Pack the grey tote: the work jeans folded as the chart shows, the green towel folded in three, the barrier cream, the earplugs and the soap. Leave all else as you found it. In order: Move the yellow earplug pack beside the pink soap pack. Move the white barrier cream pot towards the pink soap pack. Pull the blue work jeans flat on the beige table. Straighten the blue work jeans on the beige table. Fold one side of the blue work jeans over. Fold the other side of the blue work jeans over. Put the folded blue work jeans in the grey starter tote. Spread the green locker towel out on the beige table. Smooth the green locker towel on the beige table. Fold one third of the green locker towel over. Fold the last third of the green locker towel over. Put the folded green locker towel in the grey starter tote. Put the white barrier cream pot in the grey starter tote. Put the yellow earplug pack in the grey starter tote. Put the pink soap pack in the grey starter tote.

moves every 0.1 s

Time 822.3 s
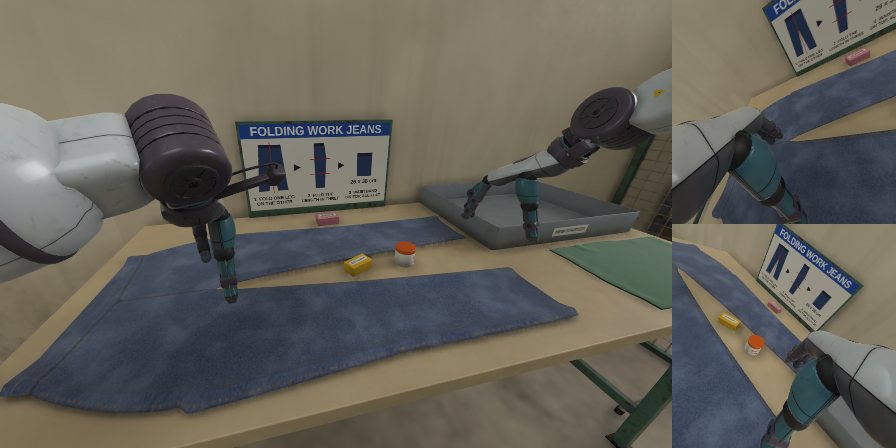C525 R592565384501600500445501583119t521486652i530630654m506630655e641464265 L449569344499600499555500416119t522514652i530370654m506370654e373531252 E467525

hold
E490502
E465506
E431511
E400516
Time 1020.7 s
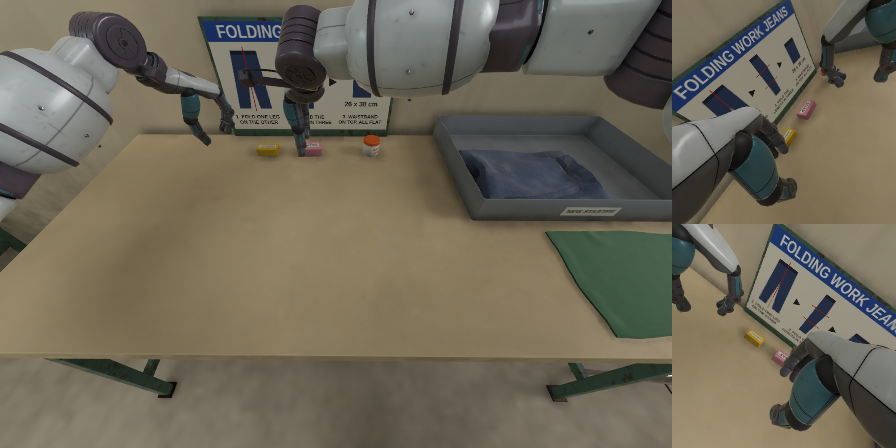C549 R475589393499600500488500599050t522523653i530593655m506594655e589517324 L418589404500600500450500413046t522474653i530409654m506406654e362574286 E500549

R446500498500513500500t500506499i500495499m500497499e440499515 L456501503500485500500t500497500i500502500m500502500
R451499498501512500500t500501500i500499500m500499500e445499511 L460500504500486500500t500501500i500499500m500499500
R458500498501511499500t500504500i500497500m500498500e450498507 L465501503500489500500t500498500i500502500m500501500
R469500498501508499500t500499500i500501500m500499500 L474500502500492500500t500502500i500499500m500502500
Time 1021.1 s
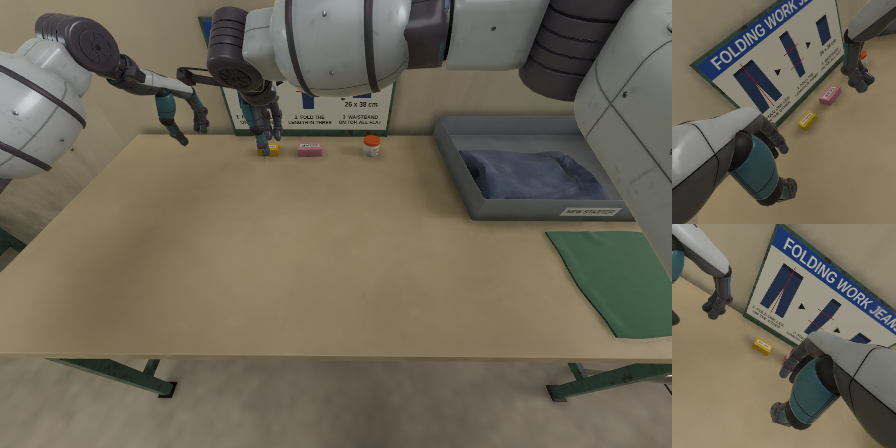C549 R456590392500600500505500600044t522526653i530590654m506592654e566517329 L402590405501600499467500406045t522473653i530409654m506407654e357573281 E500549

R478500499500505500500m500499500 L482499501501494501500
R489500500500503500500i500501500 L492499501
R497500500 L498499500500499501500
hold
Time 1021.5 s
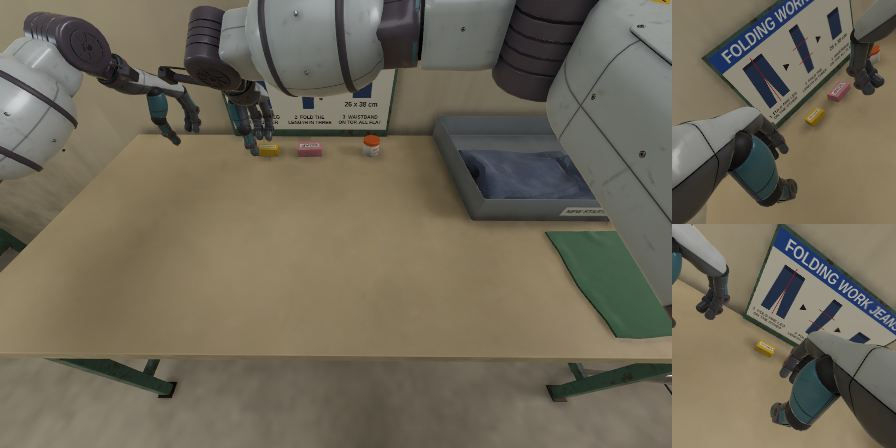C549 R451589391500600500508500600046t522525653i530591654m506591654e559517330 L398589405500600500471500404046t521475653i530409654m506409654e356572279 E500549

hold
hold
B500500496
B500500489
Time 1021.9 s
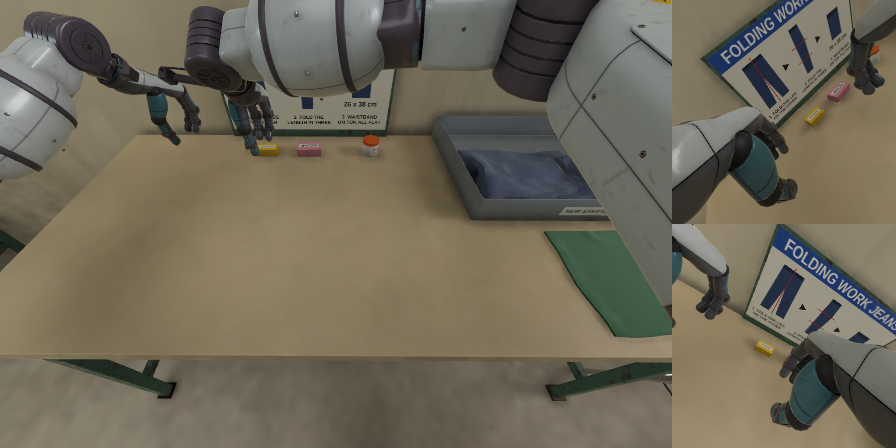C549 R451589391500600500508500600046t522525653i530591654m506591654e559517330 L398589405500600500471500404046t521475653i530409654m506409654e356572280 E500549

B500500480
B501500472
B501500464
B501500457
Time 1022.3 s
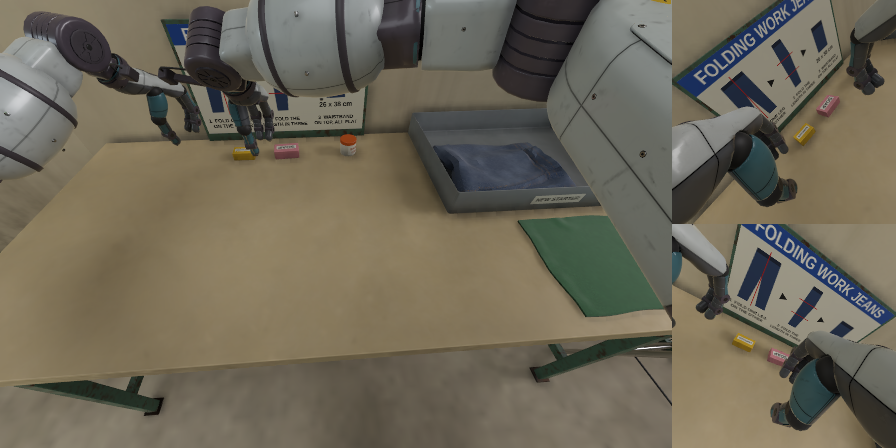C549 R452589391500600500508500600046t522525653i530591654m506591654e557517331 L398589405500600500471500404046t521475653i530409654m506409654e355572277 E500549

B501499450
B501499443
B501499437
B501499431
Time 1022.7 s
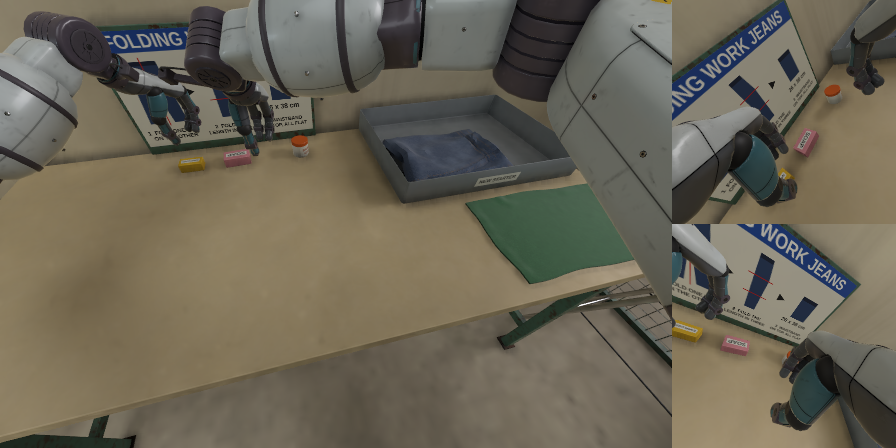C549 R452589391500600500508500600046t522525653i530591654m506591654e555517331 L398589405500600500471500404046t521475653i530409654m506409654e354572276 E500549

R500500500 B501499426
B501499422
B501499419
B501499416
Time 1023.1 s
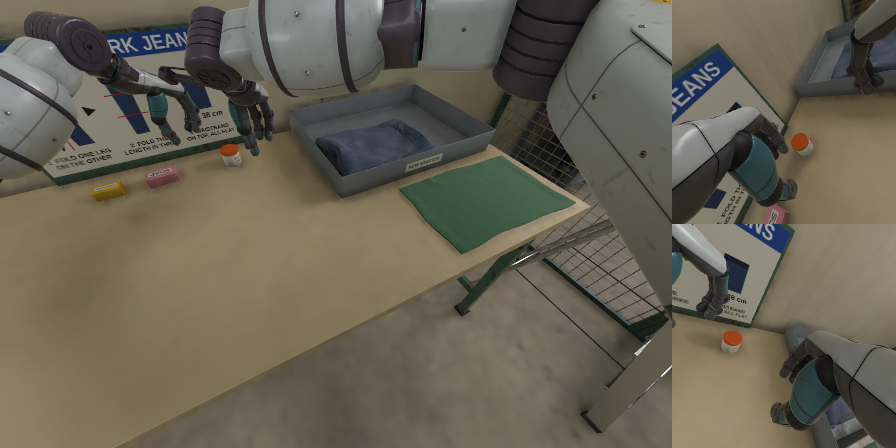C549 R451590391500600500508500600046t522525653i530591654m506591654e555517331 L398589405500600500471500404046t521475653i530409654m506409654e353572275 E500549

B501499414
B502499413
B502499413
L500500500 B502499413
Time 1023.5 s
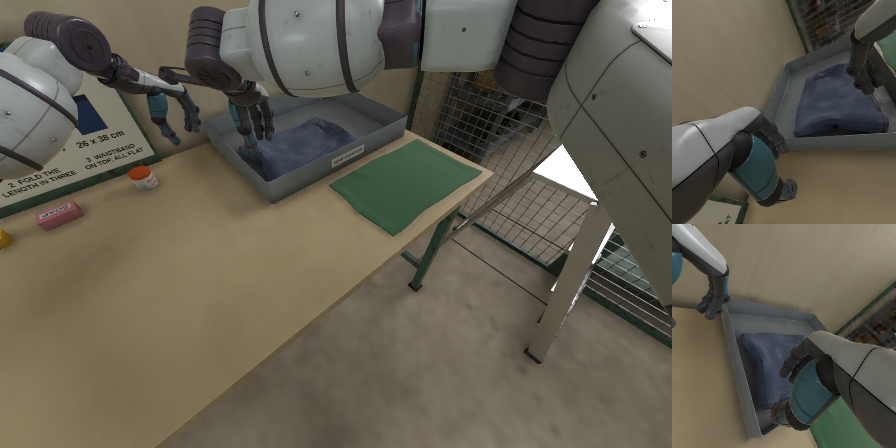C549 R451590391500600500508500600046t522525653i530591654m506591654e554517331 L398589405500600500471499404046t521475653i530409654m506409654e353572275 E500549

B501499414
B501499417
B501499420
B501499423
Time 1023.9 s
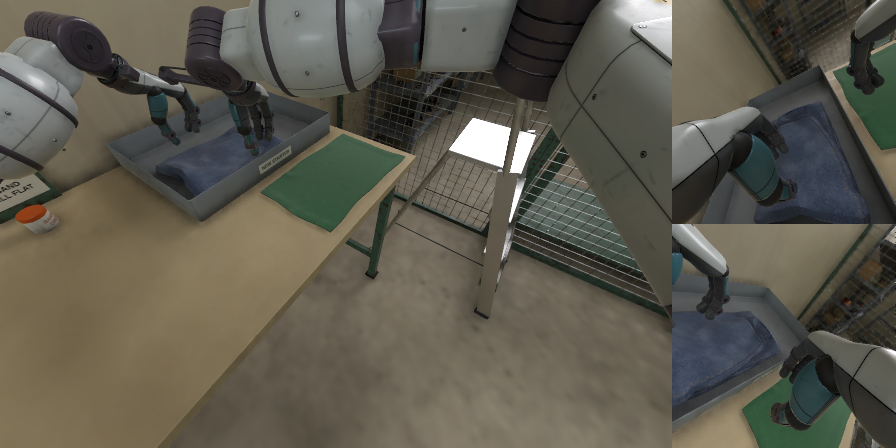C549 R451589391500600500508500600046t522525653i530591654m506591654e559517330 L398589405500600500471499404046t521475653i530409654m506409654e356572280 E500549

B501499427
B501499432
B501499438
B501500444
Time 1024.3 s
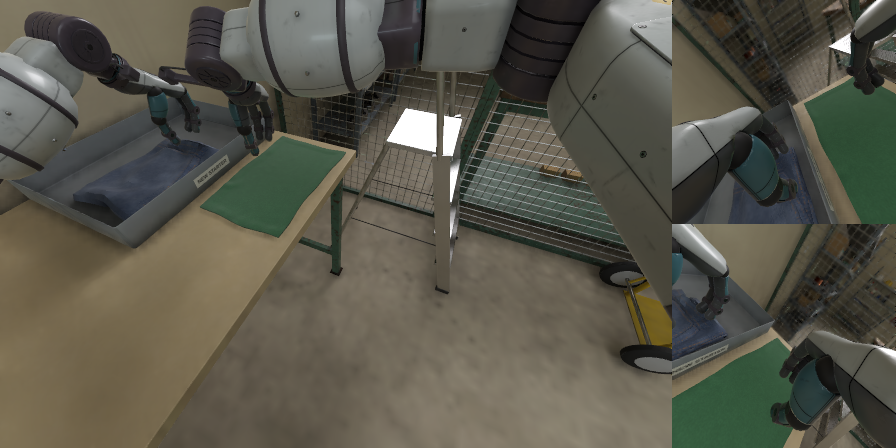C549 R451590391500600500508500600046t522525653i530591654m506591654e559517330 L398590405499600500471499404046t521475653i530409654m506409654e356572280 E500549

B501500451
B501500458
B501499466
B500500474
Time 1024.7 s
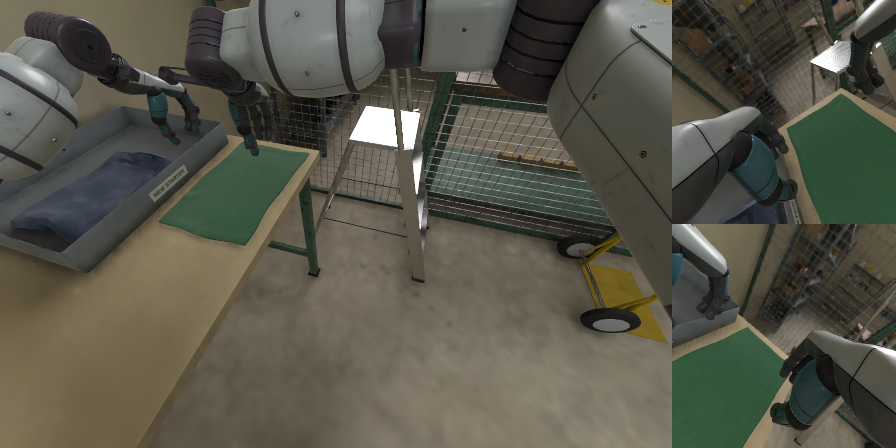C549 R451590391500600500508500600046t522525653i530591654m506591654e559517330 L398589405499600500471499404046t521475653i530409654m506409654e356572280 E500549

B500500482
B500500490
hold
hold
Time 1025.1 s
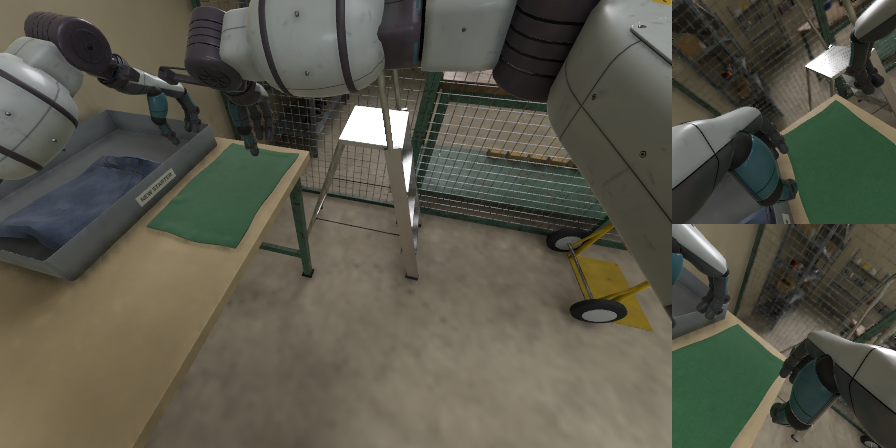C549 R451589391500600500508500600046t522525653i530591654m506591654e559517330 L398589406499600500471500404046t521475653i530409654m506409654e356572280 E500549

hold
hold
hold
E509498
E533492
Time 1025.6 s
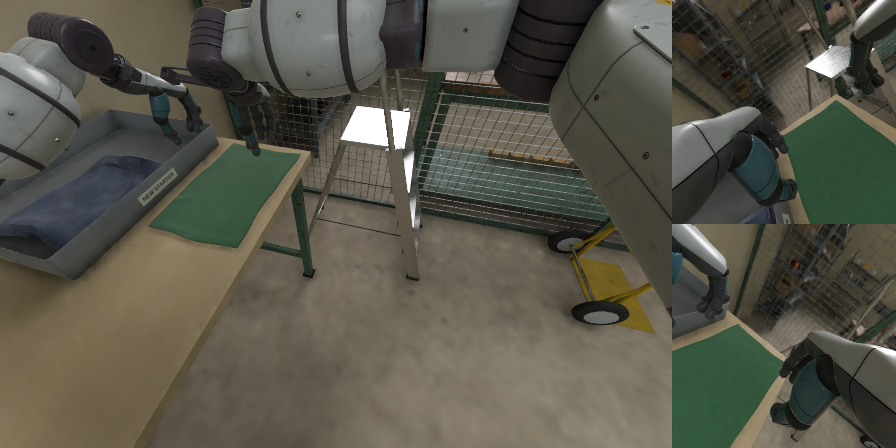C549 R454590392500600500510500600046t522525653i530591654m506591654e560517329 L401589407500600500469500405046t521475653i530409654m506409654e357572282 E501548

E565484
E591477
E599474
E584478
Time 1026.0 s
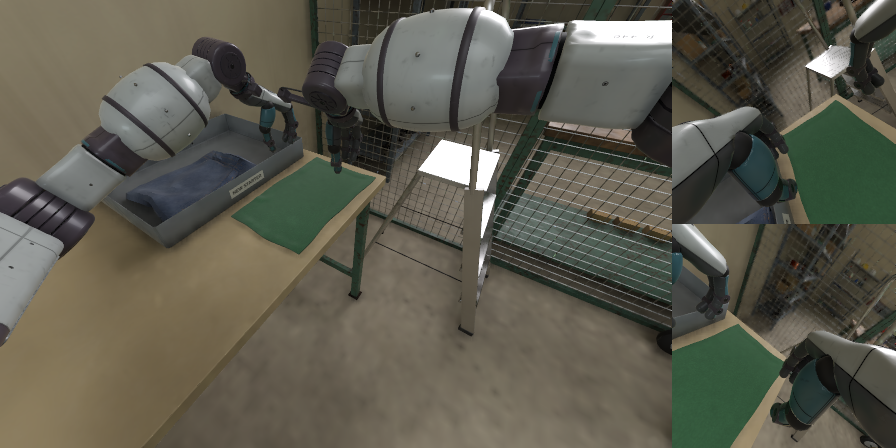C543 R513591398500600500543500590046t522525653i530591654m506591654e591519302 L468591430500600500439500421046t521475653i530409654m506409654e383574327 E521543

hold
hold
hold
hold
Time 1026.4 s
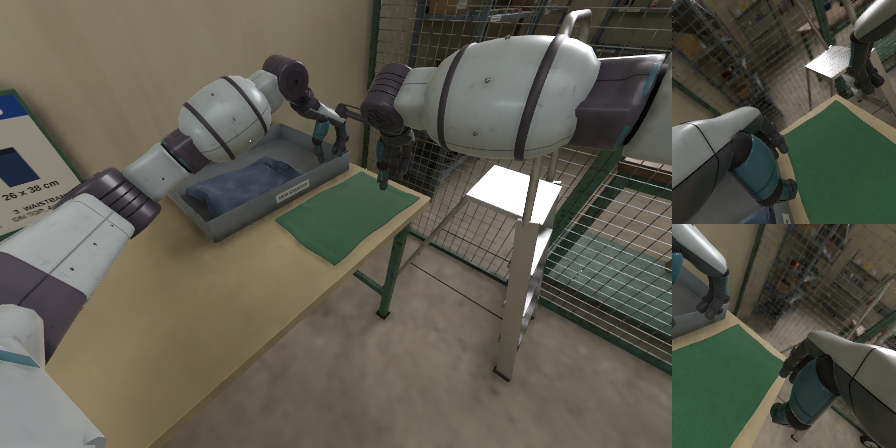C542 R535592394500600500555500584046t522525653i530591654m506591654e600520289 L495592432500600500429500430046t521475653i530409654m506409654e397575342 E528541

hold
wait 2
R503502505 L504502504
R507505511 L510505509
R512508517 L516508515500501500500
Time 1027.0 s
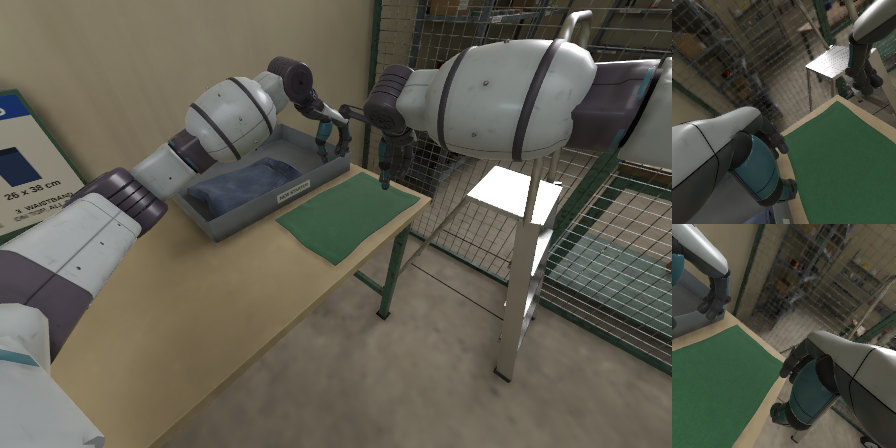C541 R536593397500600500555500584046t522525653i530591654m506591654e599521290 L497593434500600500429500430046t521475653i530409654m506409654e400576343 E529541

R516511522 L519511519
R518513524e495511505 L521513521
R518515525 L522515521500501500500
R518515525 L523515521
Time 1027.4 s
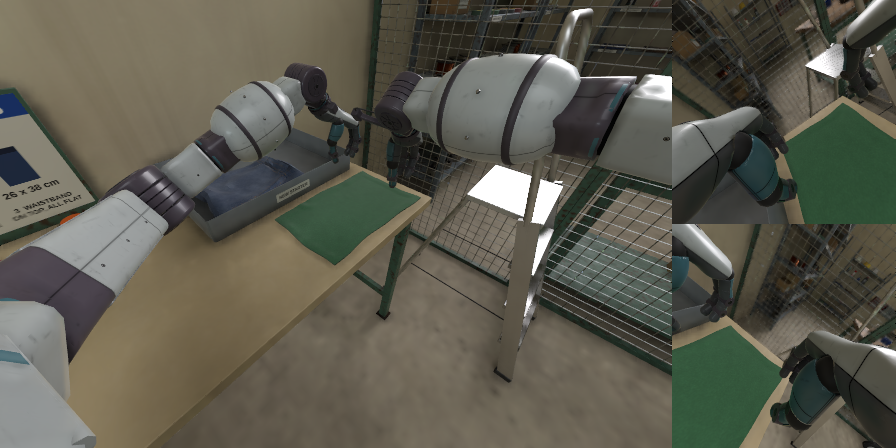C542 R544599407500600499555501584046t522525653i530591654m506591654e597525291 L506598443500600499427499431046t521475653i530409654m506409654e411576347 E529541

R518515525e492513506 L522516522501501500500
R518517523e491513507 L522517521
R518518523e491514506 L521518521501501500500
R518520522e490516507 L521520520
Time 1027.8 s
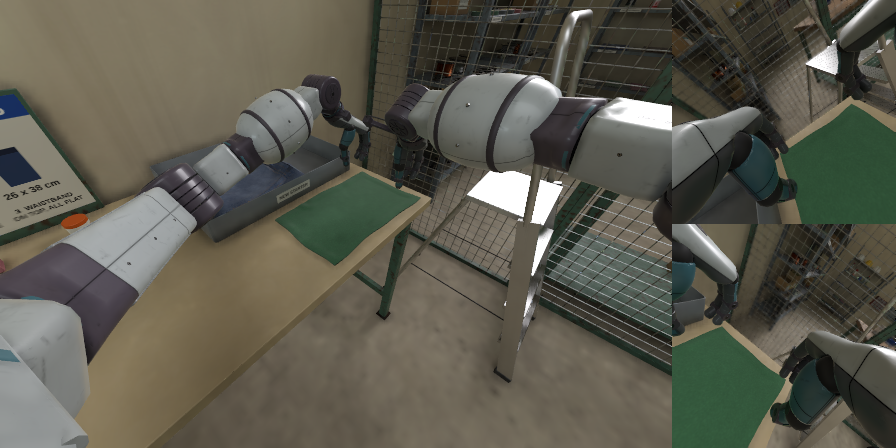C541 R551606417500600499555501584046t522525653i530591654m506591654e593532294 L515606452500600499426499432046t521475653i530409654m506409654e425577350 E529541

R518520522502501500500e490515506 L520519521
R518521521 L519520520
R517521520 L518521519501501500500
R516519517501500499500 L516519518
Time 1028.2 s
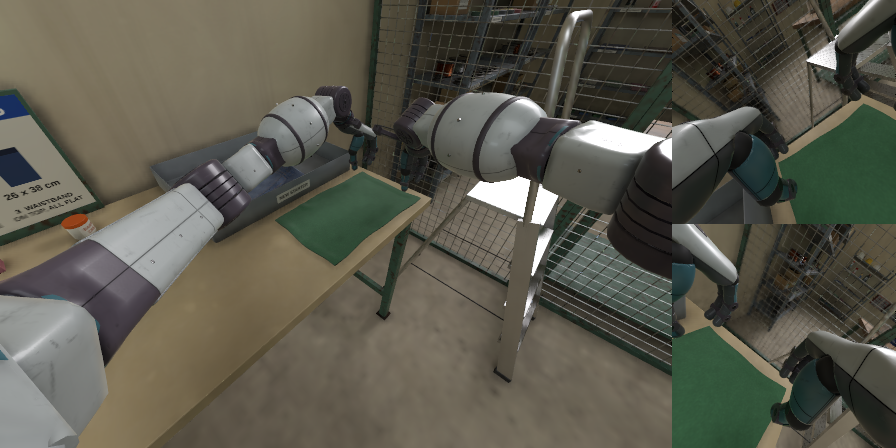C542 R558615426499600499556501583046t522525653i530591654m506591654e588539297 L523614460500600499426499433046t521475653i530409654m506409654e439576352 E529541

R513518515 L514518515
R509514511 L510515511
R506510507 L507510507
R503505503 L503504504
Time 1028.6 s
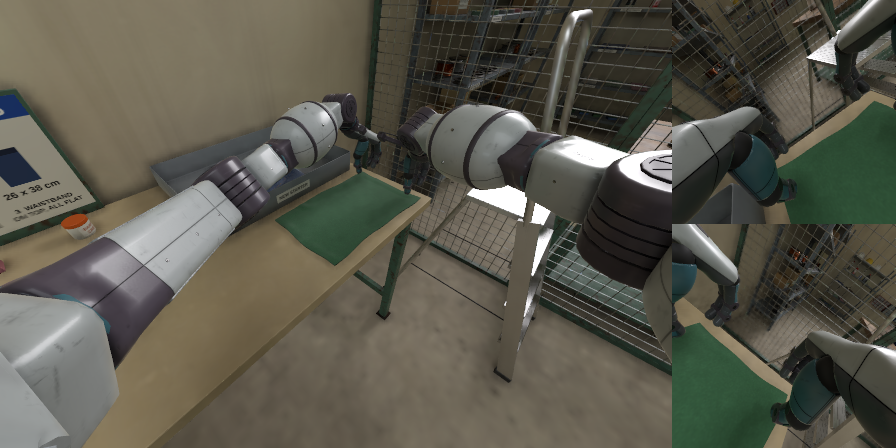C542 R562621430500600500556500583046t522525653i530591654m506591654e584545299 L527620464500600499426499433046t521475653i530409654m506409654e448575352 E529541

hold
hold
hold
hold
hold
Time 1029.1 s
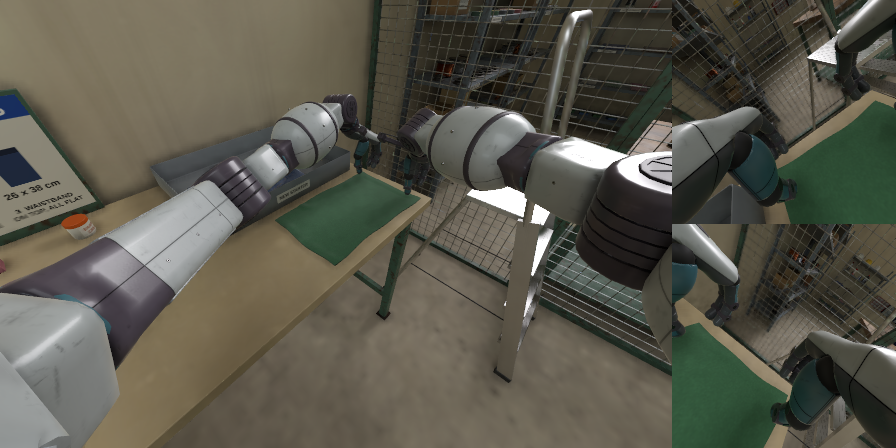C542 R562621430500600500556500583046t522525653i530591654m506591654e584545299 L527620465500600500426500433046t521475653i530409654m506409654e449575352 E529541

R499500501
L500500501
hold
hold
hold
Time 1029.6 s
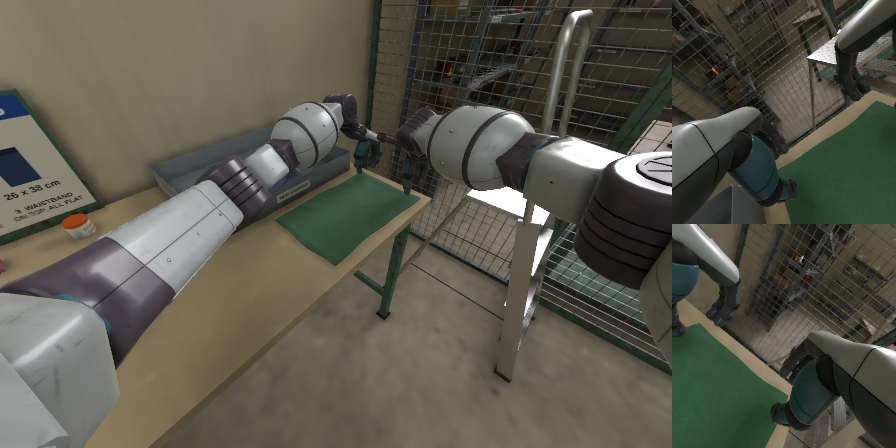C542 R562621430500600500556500583046t522525653i530591654m506591654e583545299 L527620465500600500426500433046t521475653i530409654m506409654e449575353 E529541

R500505500e500508500 L500505500
R500510500499500500500e498515500 L500510500
R501514500e498517500 L500513500
R501513501499500501500e497514500 L500512501500499501500
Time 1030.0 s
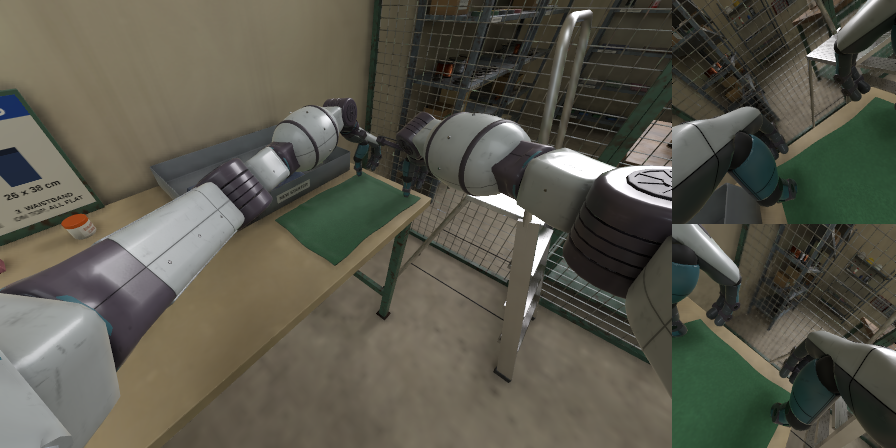C542 R562624430500600499556501583046t522525653i530591654m506591654e583549299 L527623465500600500426500433046t521475653i530409654m506409654e450576352 E529541

R500513500e497513501 L500511500
R500511500e497512501 L501509500
R501507500500500500500e499508500 L500507499499500500500
hold
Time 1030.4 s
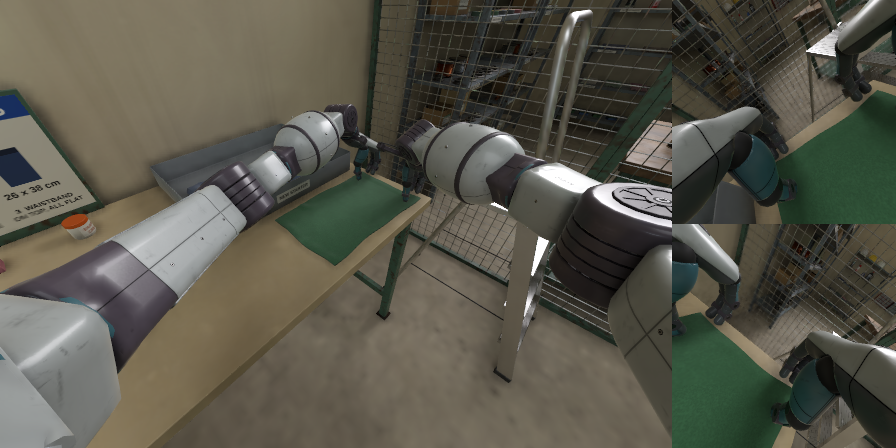C541 R562628430499600499555502583046t522525653i530591654m506591654e582554299 L527627465499600500426499432046t521475653i530409654m506409654e451577352 E529541

hold
hold
hold
hold
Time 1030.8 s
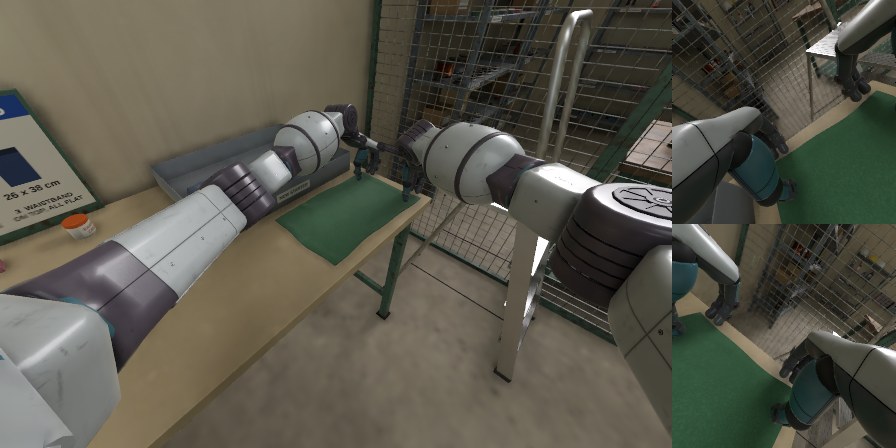C541 R562628430499600499555502583046t522525653i530591654m506591654e582554299 L527627465499600499426498432046t521475653i530409654m506409654e451577352 E529541

R500501500 L501501501
R500503500 L501503500
R500504500 L500504500
R500504500 L500504500
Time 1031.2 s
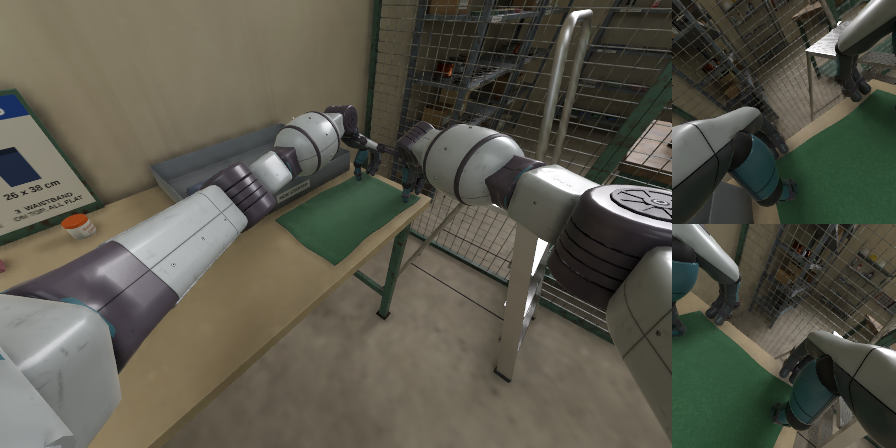C542 R562629430499600499555502583046t522525653i530591654m506591654e581555299 L527628465499600499426498432045t522475653i530409654m506409654e451577352 E529541

R499503500 L500504500
R500504500 L500505500
R500504500
R500504501 Lt500501501
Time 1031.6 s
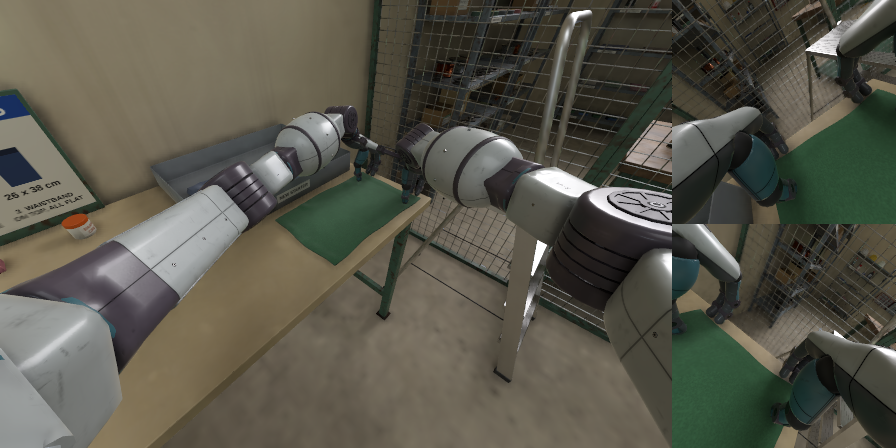C541 R562630430499600499555502583045t522525653i530591654m506591654e581556299 L527628465499600499426498432045t521475653i530409654m506409654e452577352 E529541

R500504501
R500504501t499499501 L500505500
hold
R500505501 Lt500502500
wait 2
R500505500t500502500i500498500m500498500 L499506500t500499500i500502500m500502500
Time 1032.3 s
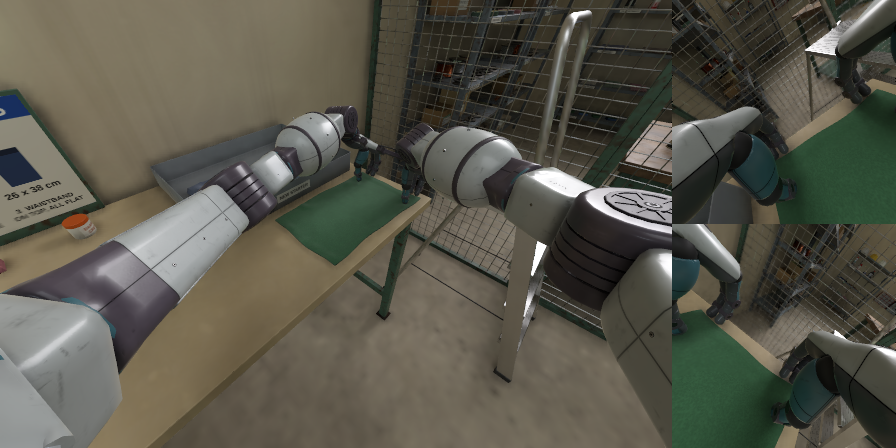C541 R562630430499600498555502583045t521525653i530591654m506591654e581556300 L527628465499600499426498432045t521474653i530409654m506409654e452577352 E529541

R499505499t500506499i500497500 L498506500t501495499i500503500m500501500
R499505499t501516497i500491499m500495499 L498506499t502484497i500509499m500504499
R499505499t502525494i500485497m500492498 L498506499t503474494i500516497m500508498
R500504499t503530491i500481495m500489497 L498505499t503470491i500518495m500511497
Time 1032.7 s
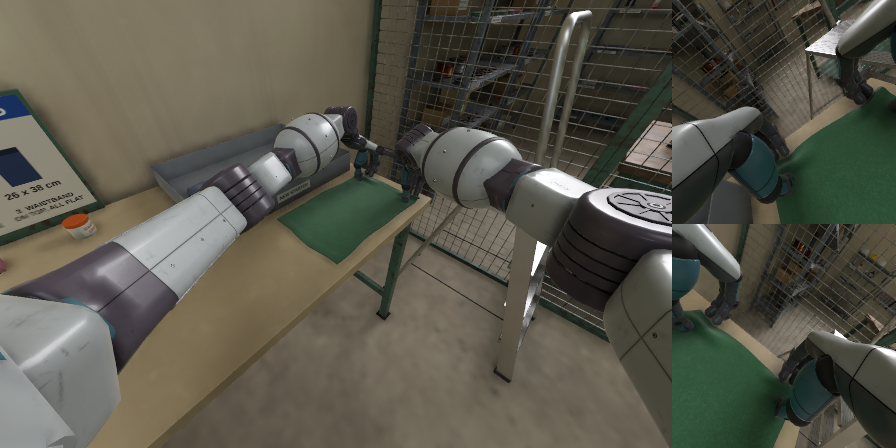C541 R561631430499600498555502583024t522539651i530582653m506586653e582556299 L526628464499600499426498432025t522461650i530418653m506413653e451578352 E529541

R500504499t502521494m500491498 L498505499t502478493i500515496m500510498
R500503498t501510497i500492498m500493499 L498504499t501489497m500507499
R499503497t500503500i500494499m500496500 L497504498t500495499i500506499
R499504498499500500500 Li500507499m500503501
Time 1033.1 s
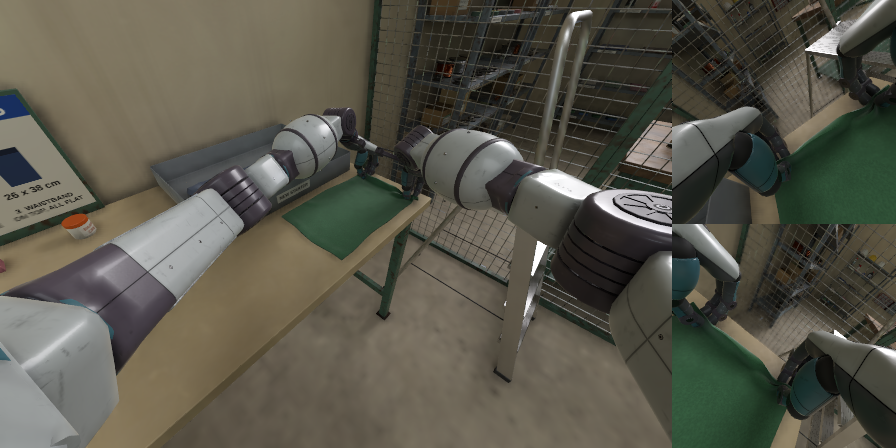C541 R561631429499600499555501583004t524553648i530576652m506578652e583556299 L526629464499600499426499432003t524447648i530424652m506423651e449579352 E529541

R498504498t499500501i500495499m500498500 L497505499t499499501i500506500
R498505498m500498500 L497506499
R498505498t499500501i499495499 L497506498t499499501
R498505498t500507498i499491498m500495499 L497507498t499497500i499507498m500502500
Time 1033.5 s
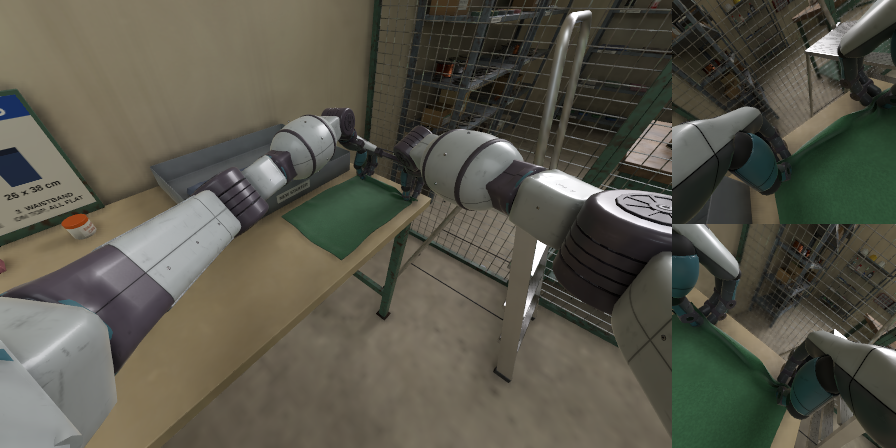C541 R560631428499600499555502583005t524551649i530576653m506577653e583556299 L525629463500600499426499432003t523449649i530425653m506425653e447580351 E529541

R498505498t500508498 L497507498t499499500i499506498
R498505498t501516494i500485495m501492498 L496507499t500492497i499510497m500504499
Ri500484495 L496507499t500491497i500511497m500504499
R498506498t501518492i500482494m501492497 L496507499t502483493i500517494m501507497
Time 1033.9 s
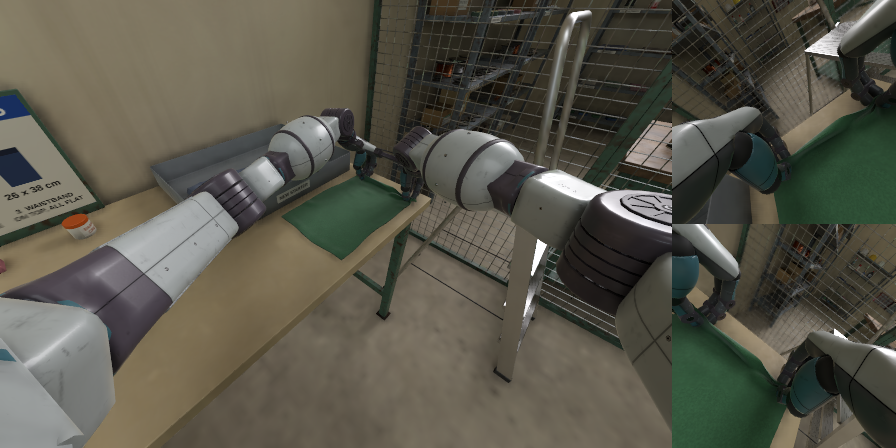C541 R560631427499600499556502583001t524553649i530575653m506574653e584556298 L524629463500600499426499432001t523448649i529425653m506427653e446580351 E529541

R498506498t501519491i500481493 L496507499t502481492i500518493m501507497
R498505498t501520491m500492497 L496507499t502480491i500519493m501507497
Ri499481493 L496506499
R499506499t501521491
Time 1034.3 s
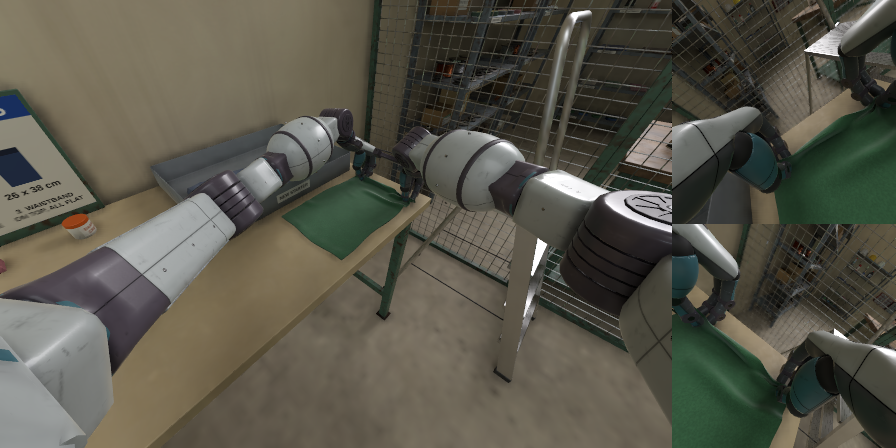C541 R559631427499600499556502583000t525553649i530574653m506572652e585556298 L524629462500600499426499432000t524447649i531426653m506429652e444581351 E529541

R499505499i499480493 L498507500t501480491i498519493m500506498
Rm500493497 Li498520493
Rm500492497 Lm500507498
Rt501522490i499479492 L498506501t502479491
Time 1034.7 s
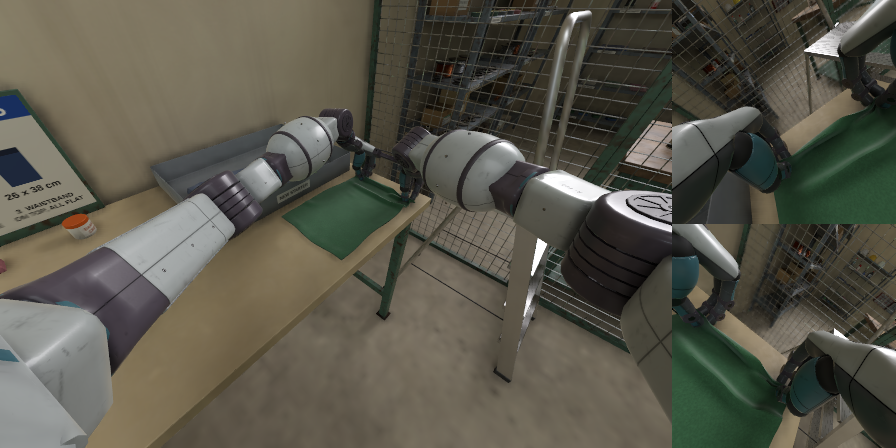C541 R559631426499600499555502583000t525553650i530574654m506571652e585556298 L524628462500600499426499432000t524447649i530426654m506430652e444581351 E529541

Li500520492
R500506500t501523490 Lt502478490i500521492m500507497
Rm501493497 L498507501t502477490
hold
Ri499478492
Rm500492497 Lm501507497
hold
Rt501524489
R500504500m501492497 L499504501
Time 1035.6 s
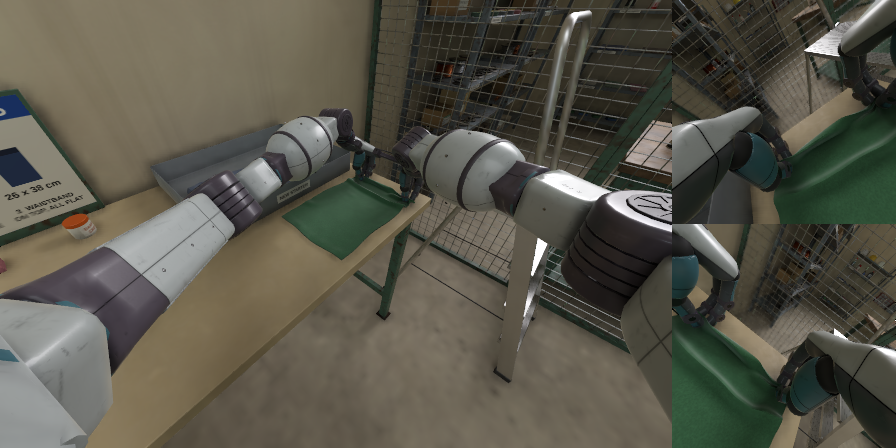C541 R559630426499600499555502583000t524552650i529574654m506570653e585556298 L523628462500600499426499432000t525447650i531426654m506431653e444581351 E529541

R500500500i500478491 L499500500
R500494500t501525489 L499494500
R499486499500500500500m500492496 L498487499500501500500i498522492
R498480498i498478491 L497480498501501500500m500507497
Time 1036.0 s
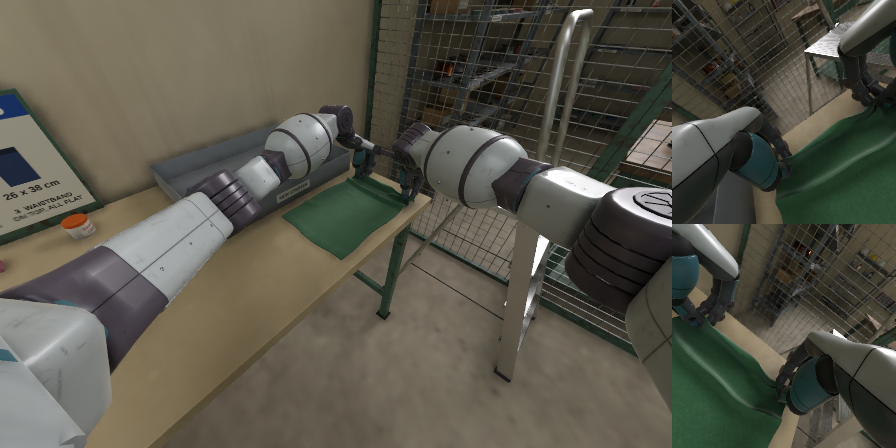C542 R559629426499600498555502583000t524553651i531573655m506569653e586554297 L523627461499600499426499432000t525447650i531426654m506431652e443580351 E529541

R497478497501500499500i498477491 L497478497t501476489i498522491
R495481496501500499500i498477491 L496479496501500500500m500507497
R495483496502500499500e506487499 L495483496501500499500t501475489
R493484495503500498500t502526488m501492496 L493485494502500497500i497522491
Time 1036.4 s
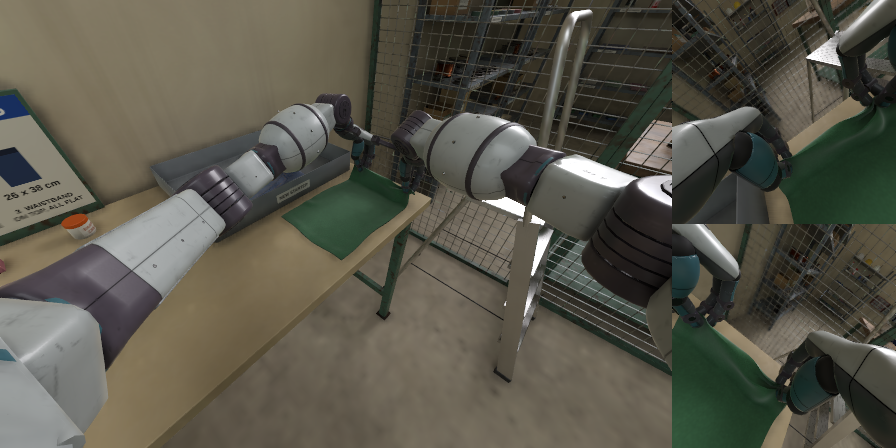C541 R557620425500600500556500583000t524553651i532573655m506568653e589550297 L522618460499600501426500433000t525447650i532427655m506432653e438579351 E529541

R491484492504500497500 L491485491503500495500m501507497
R487486488505500496500 L487485489504500495500i498523491
R485485486506500496500 L485486487505500495500
R484488484506500496500 L484487485505501494500
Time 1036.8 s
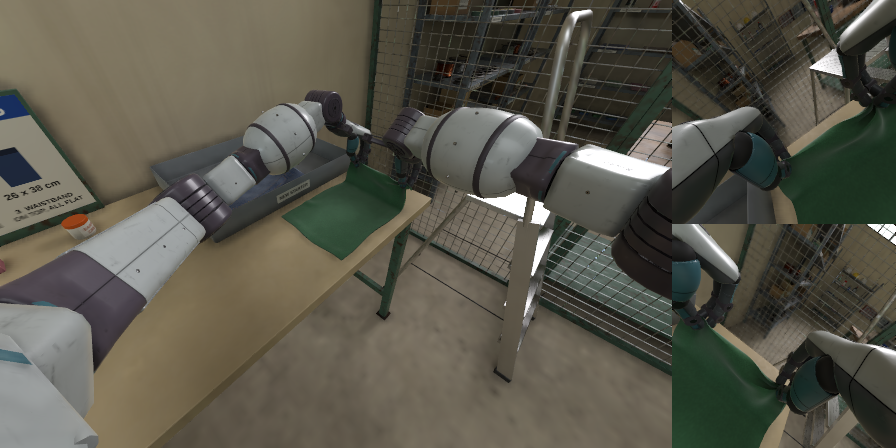C542 R552613421505599509555490583000t524553651i531573655m506568653e594545294 L517611456506600507426509433000t523447651i528426655m506432653e426583348 E529541

R485491483505500496500e508491497 L483490484504501494500t502475488i501524490m500508496
R483494484505500496500e506491497 L483493484504500494500e462509487
R484497485506500495500e504495498 L483497485505500493500
R484501484507500495500e503497498 L483500485505500493500
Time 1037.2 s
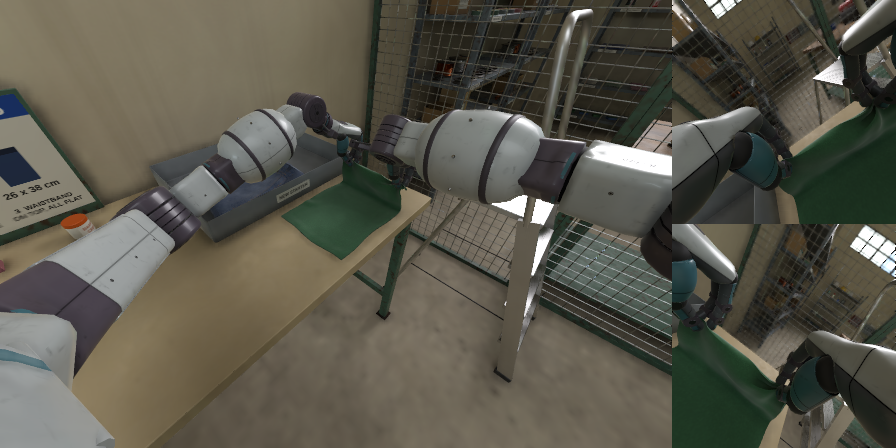C542 R546609414512598518554479581000t524553651i531573655m506568653e597542293 L511607449514598515427521435000t525447651i532427655m506432653e411587343 E529541

R483505484507500495500i498477490 L483505484505500492500
R483506484507500495500 L483506484506500492500
R483510483507500494500 L483510483506501492500
R483510484508500494500 L483510484506501492500
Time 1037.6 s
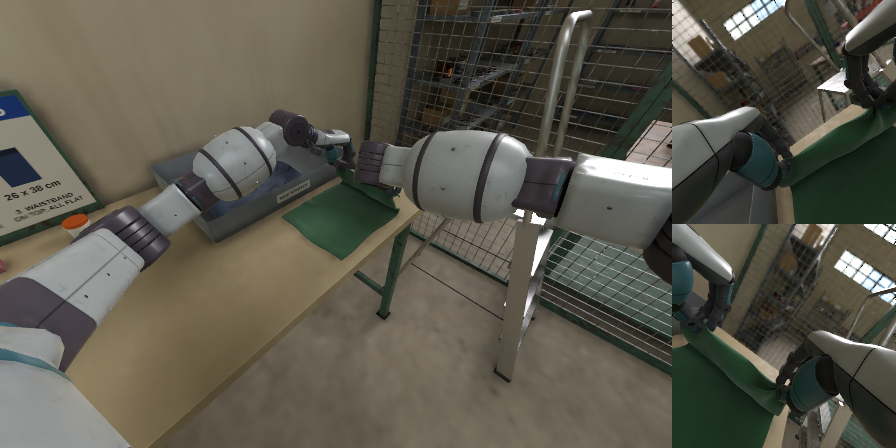C542 R540612408519594528552466578000t524554651i531573655m506568653e597544293 L504610443525594523430534437000t525447651i532427655m506432653e396592334 E529541

R484512485508500494500e493505504 L483511485507500492500
R485512486508500494500 L484512486507500492500
R486512486508500494500 L486512486506501492500
R487514487508500494500 L487514488506501492500
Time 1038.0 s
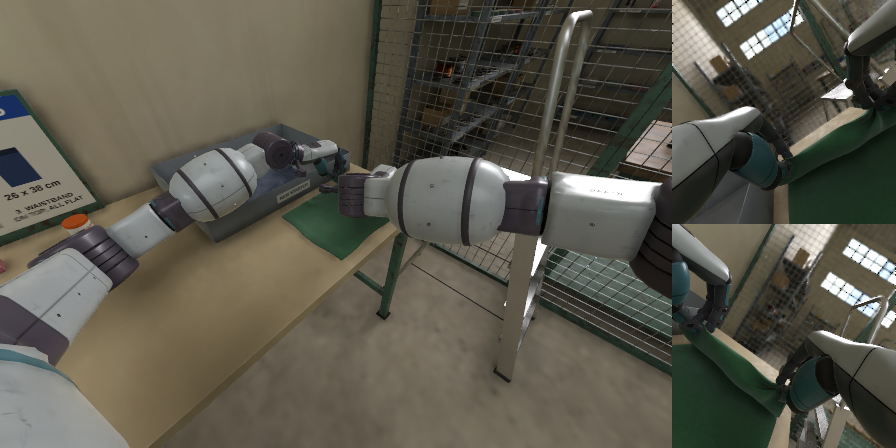C542 R534616402526588540549452573000t524554651i531573655m506568653e595546294 L498614437535588532434548442000t525446650i532427655m506432653e384596324 E529541

R488516488509500494500 L487516489507500492500
R488518489508500494500e487511506 L488517490507500492500
R490517491507501494500e487510506 L490517491506500493500t501475489
R493514494506501495500e490509504 L492514493504500494500
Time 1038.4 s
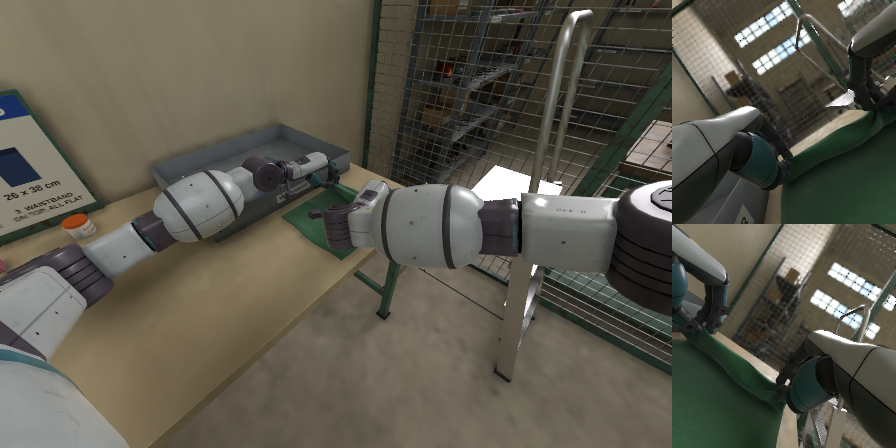C542 R530621398533580550545440567000t524554651i531573655m506568653e591551296 L494619433544580540440560447000t525446650i532427655m506432653e376599316 E529541

R495511495504500497500 L495512495503500496500
R500501500500500500500 L500501500500500500500
R501498503 L500501501
hold
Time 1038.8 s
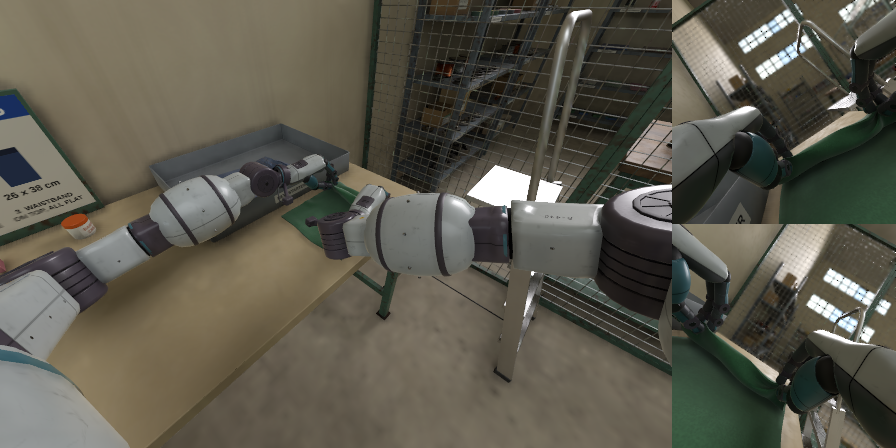C541 R529623397534579551544438565000t524554651i531573655m506569653e589552296 L493619433545578542441562448000t525446651i532426655m506432653e374599315 E529541

hold
hold
hold
L500502501499499501500
L500501501498498502500
